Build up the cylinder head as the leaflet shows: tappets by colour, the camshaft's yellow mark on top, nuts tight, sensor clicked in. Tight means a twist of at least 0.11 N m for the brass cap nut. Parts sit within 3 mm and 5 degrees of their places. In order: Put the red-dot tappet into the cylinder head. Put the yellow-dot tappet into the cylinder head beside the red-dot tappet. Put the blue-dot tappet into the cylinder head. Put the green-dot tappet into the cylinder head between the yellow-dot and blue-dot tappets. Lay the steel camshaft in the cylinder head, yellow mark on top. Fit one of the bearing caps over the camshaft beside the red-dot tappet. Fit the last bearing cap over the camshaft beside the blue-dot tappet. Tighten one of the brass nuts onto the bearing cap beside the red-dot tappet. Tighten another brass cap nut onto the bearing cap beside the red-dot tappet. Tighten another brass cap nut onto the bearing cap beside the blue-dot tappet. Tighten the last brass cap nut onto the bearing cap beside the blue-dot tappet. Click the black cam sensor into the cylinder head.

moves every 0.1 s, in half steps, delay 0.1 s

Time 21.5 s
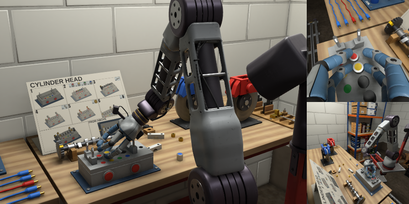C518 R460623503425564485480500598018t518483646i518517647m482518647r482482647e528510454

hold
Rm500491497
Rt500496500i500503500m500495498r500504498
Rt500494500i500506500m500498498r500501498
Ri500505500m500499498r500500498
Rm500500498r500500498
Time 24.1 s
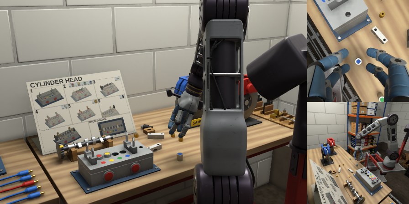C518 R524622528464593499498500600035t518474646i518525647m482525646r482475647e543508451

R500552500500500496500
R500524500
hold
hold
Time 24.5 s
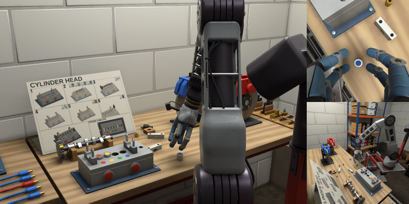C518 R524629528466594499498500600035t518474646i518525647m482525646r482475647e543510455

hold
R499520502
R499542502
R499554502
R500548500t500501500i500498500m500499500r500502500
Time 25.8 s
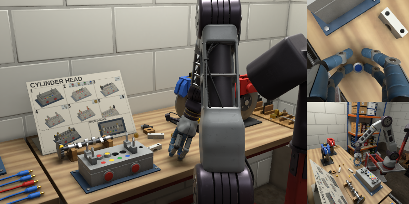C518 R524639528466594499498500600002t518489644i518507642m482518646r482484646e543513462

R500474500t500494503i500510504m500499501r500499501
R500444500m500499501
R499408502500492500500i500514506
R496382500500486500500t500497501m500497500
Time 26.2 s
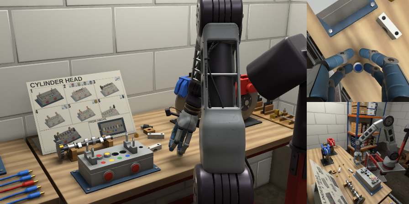C518 R523629528466594499497500600015t518484646i518514646m482519647r482481647e543510455

R482372495500478500500
R464380487500476500500m500497499r500502499
R428416476500472500500m500497499
R397452463499470502500m500496499r500503499
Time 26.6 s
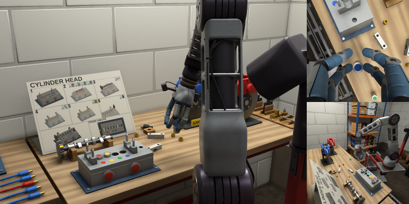C518 R516606525467594494481500598018t518483646i518517647m482518647r482481647e540506443

R375482458499468502500
R371494456499470502500m500496499r500504499
R371500456499472502500r500504498
R375506458499472502500m500496498r500505498
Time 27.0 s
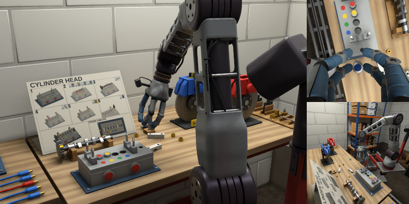C518 R491604516469594487460500592018t518483646i518517647m482518647r482481647e534505441

R386530462500476500500
R404556467500482500500
R443566480499490502500
R479560493r500505498
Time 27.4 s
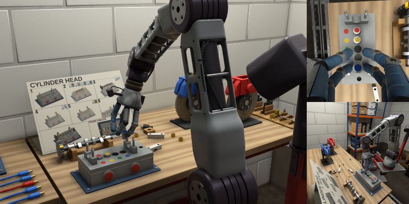C518 R472612509472594482448501586018t518483646i518517647m482518647r482481647e526508446

R498538499501498503500m500495498r500506498
hold
Rr500506499
R502500501
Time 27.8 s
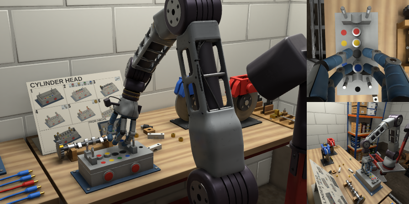C518 R471617509471594482448500585018t518483646i518517647m482518646r482482647e525508448

hold
Rm500494499r500507498
hold
R501504498
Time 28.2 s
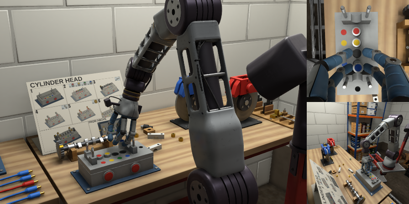C518 R471617509471594482448500585018t518483646i518517647m482518647r482482647e525508448

R504516497m500493498
R505526498
R504526500
R502522501
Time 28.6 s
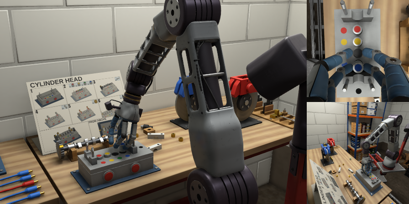C518 R472621509471594482448500585018t518483646i518517647m482518647r482482647e525509449

R500520500m500492497r500507497
R500516500
hold
Rr500508498
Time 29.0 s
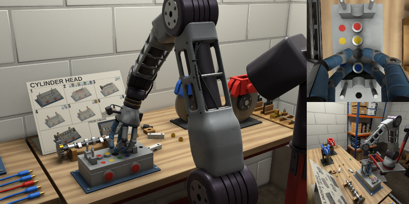C518 R472624509470594482448500585018t518483646i518517647m482518647r482482646e524510451

Rr500508498
hold
R500502500t500499500i500502500m500493497r500507498
Rt500495500i500505500m500497498r500502498
Rt500494500i500506500m500499498r500500498
Rt500496500m500500498
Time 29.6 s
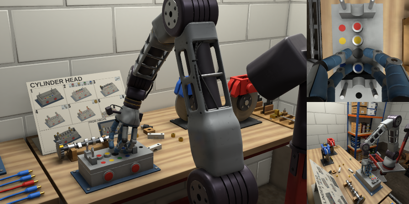C518 R472625509471594482448500585026t518479646i518521647m482519646r482482646e524510451

Rm500500499r500499500
Rm500501500r500499500
R500498500m500501500r500498501
R500480500m500502500r500497501
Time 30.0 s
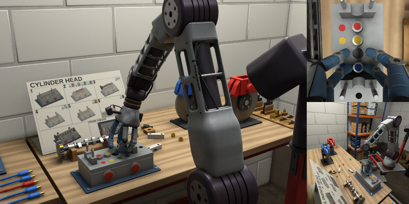C518 R472625509471594482448500585030t518477646i518523647m482520645r482480645e524510451

R500454500t500499500i500501500m500504501r500496501
R512422507500506500500t500497500i500502500m500505501r500495501
R529402514499514502500i500502500m500504501
R561416529498520503500
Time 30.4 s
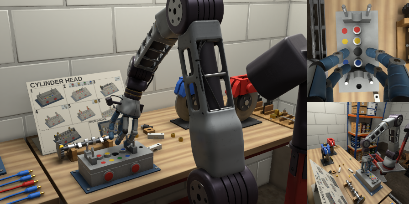C518 R475611510470594484451499587034t518475646i518525647m482524646r482476647e528507444

R592448544497524505500
R614480554497526505500
R619492557497528505500
R618500556497532505500
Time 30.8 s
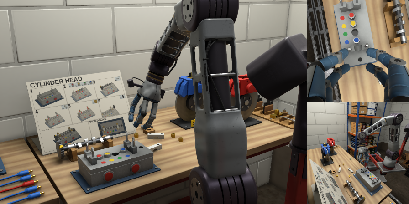C518 R496604520463592488468500595035t518474646i518525647m482525646r482475647e536506443

R618500556497534505500
R620500555500534504500
R620500555500534504500
R620500555500534504500
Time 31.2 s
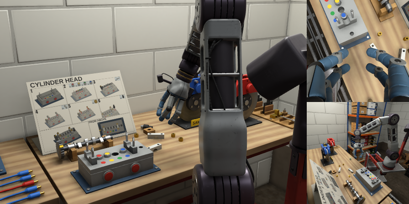C518 R520603532457590496491500600035t518474646i518525647m482525646r482475647e543507448

R619500554500534504500
R618500556502532505500
R619502554502530505500
R612522550502530505500
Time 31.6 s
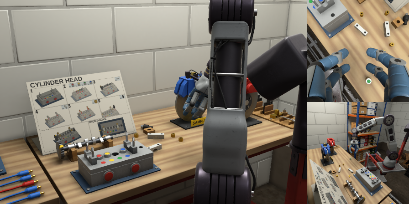C518 R544603544454588506513500599035t518474646i518525647m482525646r482475647e552510455

R600546546502528505500
R571580533501524503500
R540604518502520501500
R511602504502512501500
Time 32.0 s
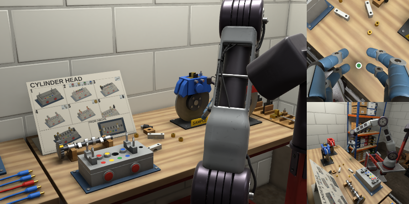C518 R559618551453587515530500595035t518474646i518525647m482525646r482475647e560516464

R503578499500506500500
R500542500
R500516500
hold
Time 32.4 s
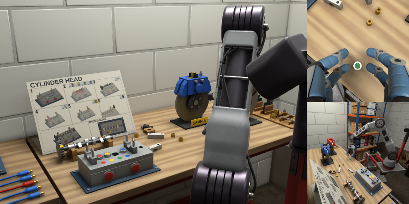C518 R559628551453587516533500595035t518474646i518525647m482525646r482475647e562519468

hold
R499520497
R499542497
R499554497
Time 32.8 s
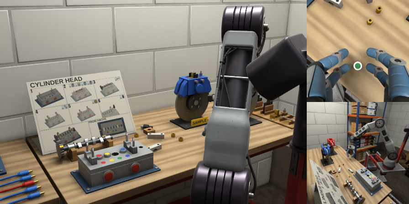C518 R559632551453587516533500595035t518474646i518525647m482525646r482475647e562520470

R498546499t500501500i500498500m500499500r500502500
R500528500t500505500i500495500m500496500r500505500
R500512500i500495500r500505500
Rt500505500i500495500m500496500r500505500
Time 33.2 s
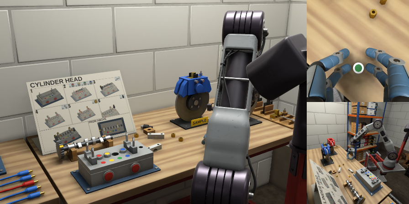C518 R559639551453587516533500595027t518478646i518521647m482522646r482478647e564522473

Rt500505500i500496500m500496500r500505500
Rt500501500i500499500m500499500r500501500
Rt500508497i500487495m500488496r500513495
Rt500516493i500476489m500476490r500525489
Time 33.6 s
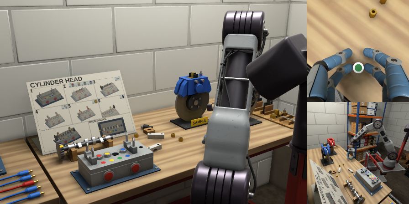C518 R559639551453587516533500595017t518483646i518516646m482519646r482482646e564522473

R500496500t500519491i500472486m500470486r500530485
R500476500t500510495i500485492m500474488r500526487
R500448500t500491504i500514506m500499501r500499501
R499412502502496501500t500490504i500515506
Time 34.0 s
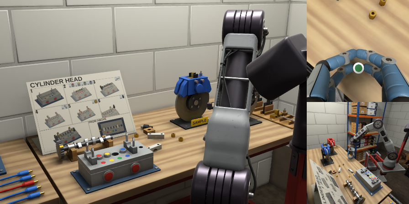C518 R559634551453587516533500595000t518491643i518504641m482519646r482484646e563520471

R497390501500490500500m500498501r500499501
R489376496500486500500i500506502
R473382487500482500500t500500501i500501501m500496500
R440410471500480500500m500496499
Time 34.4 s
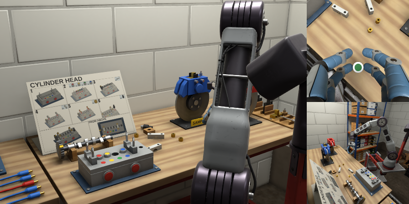C518 R557611549452587512524500597019t518482646i518517647m482519648r482481647e558514461

R410444459500480500500r500502499
R388476450499478502500m500496498r500503499
R383492447499476502500
R383500447499476502500r500504499
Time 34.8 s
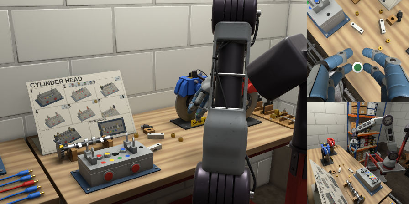C518 R536603540451587505509500600018t518483647i518517647m482518647r482481647e549509452

R384500445500476500500r500505499
R384500445500476500500
R382500444499474502500m500496498r500505498
R383500447499474502500r500505498
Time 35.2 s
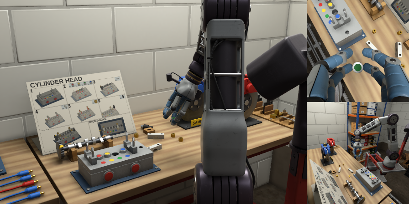C518 R513603528451587496492500600018t518483647i518517647m482518647r482481647e542506445

R383502447499476502500r500506498
R383500447500478500500
R383498447500478500500m500495499r500506498
R383500447499480502500
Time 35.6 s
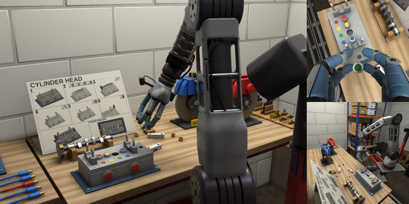C518 R489603517452587488476500597018t518483647i518517647m482518647r482482647e536505441

R387508449499482502500m500494499r500506498
R400532454499484502500m500494498r500506498
R418556462500488500500
R453566478499492502500m500493498
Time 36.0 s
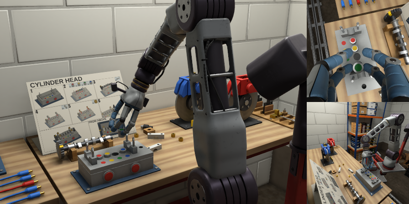C518 R468609507454587483465500594018t518483647i518517647m482518647r482482647e529506443

R483556490r500507498
R500534500
Rm500493498
hold
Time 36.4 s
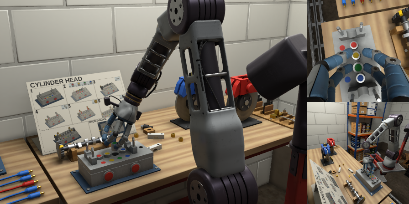C518 R466617506453586482464500593018t518483647i518517647m482518647r482482647e527508447

Rm500492498
Rr500508498
R500506500
R500518500m500492497
R500524500
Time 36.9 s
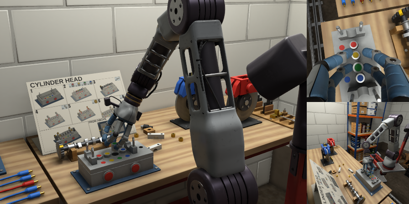C518 R466619506453586482464500593018t518483647i518517647m482518647r482482647e527508448

R500524500r500508497
R501520498m500492497
R500520500501500498500r500509497
R500514500
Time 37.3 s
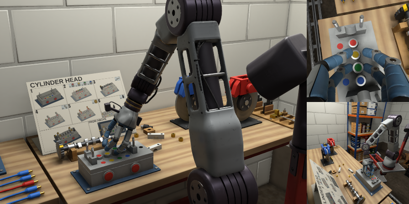C518 R466623506453587482464500593018t518483647i518517647m482518647r482482647e526509450

Rm500491497
hold
Rr500509497
hold
Rt500499500i500502500m500492497r500508497
Rt500495500i500505500m500496497r500504498
Rt500494500i500506500m500498497r500501498
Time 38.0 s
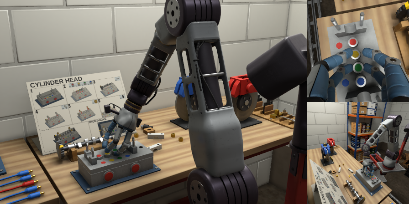C518 R466624506454587482464500593021t518481647i518519647m482518646r482482646e525509450

Rm500498498r500500498
Rm500499499r500500499
Rr500499500
Rm500500499r500499500
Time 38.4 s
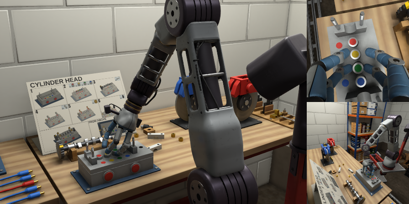C518 R466624506454587482464500593030t518477647i518523647m482519645r482481645e525509450

Rm500501500r500498501
Rm500502501
Rm500503502r500498501
Rr500497501
Rm500502501r500497501
R500488500r500497501
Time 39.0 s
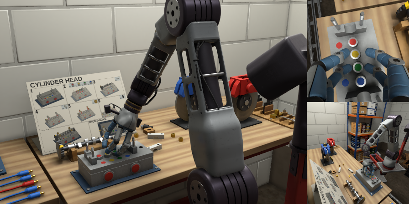C518 R466624506454587482464500593030t518477647i518523647m482522646r482479646e525509450

R500466500r500497501
R493438508509502500500t500497500i500503500m500504500r500496500
R479414521525502496500t500496500i500504500m500505500r500496500
R461418542542502491500m500504500
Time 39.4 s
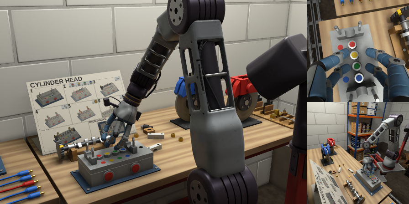C518 R464613508455588489464493593035t518475647i518525647m482525647r482474647e528506443

R438446566557504488500
R429480579563506489500
R431498576564504492500
R437508568558504494500
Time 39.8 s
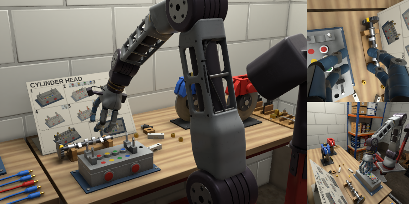C518 R452606523462588527465459585038t518473647i518527647m482527647r482473647e525506438

R452516549545502497500
R467522530532502500500
R481526522523502499500
R485528515519502499500
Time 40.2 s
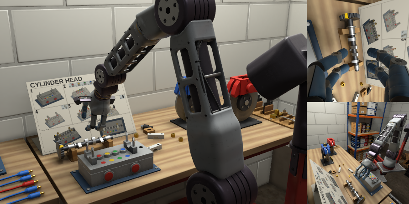C518 R444610532464579549466440572038t518473647i518527647m482527647r482473647e519508441

R490526510514500499500
R492524502512500500500
R496520500509500500500
R496520500507500499500
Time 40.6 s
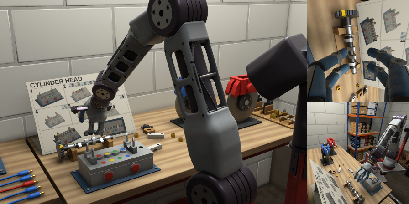C518 R442614534464574557466433566038t518473647i518527647m482527647r482473647e516509443

R502522501507500499500
R502524501507502499500
R503526499510502499500
R501532498511502497500
